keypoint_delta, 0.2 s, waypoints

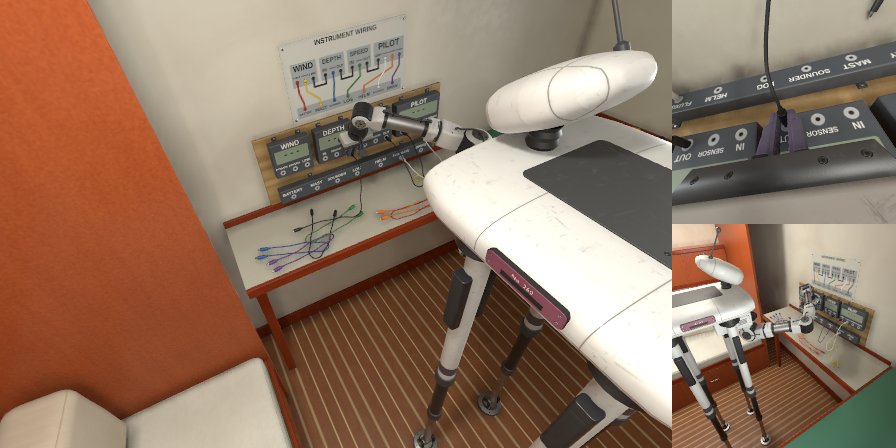R -19 711 1147, -21 86 45, -91 0 -42, 11. Base. Camera 1705, -7 68 73, 99 11 0

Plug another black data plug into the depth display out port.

R496501509490500495510500505 B500500500
